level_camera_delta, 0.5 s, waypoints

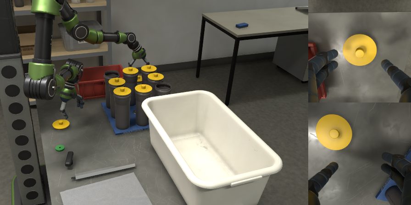R -377 941 1507, 10 98 19, 56 -21 80, 79, tips 0 -49 145, 12 48 146, -12 47 146. L -65 967 2073, 0 100 0, 97 0 25, 80, tips 0 49 145, 12 -47 147, -12 -48 147. Base. Camera 1038, 2 50 86, 100 -4 0

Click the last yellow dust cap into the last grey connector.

R430526502482560518501t500500500i500500500m500500500 L500500500500500500501t500500500m500500500 B500500500
